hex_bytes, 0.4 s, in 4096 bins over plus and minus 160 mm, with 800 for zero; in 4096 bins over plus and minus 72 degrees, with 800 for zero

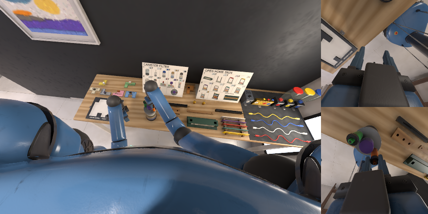R -53 705 376, 0 100 0, 85 0 52, 24. L -261 746 304, 0 100 0, 52 0 -86, 56. Base. Camera 947, 0 89 46, 100 0 0

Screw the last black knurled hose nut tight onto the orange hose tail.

7FC7FE8027FF7FBDB1C9B800800800800800800685800800800
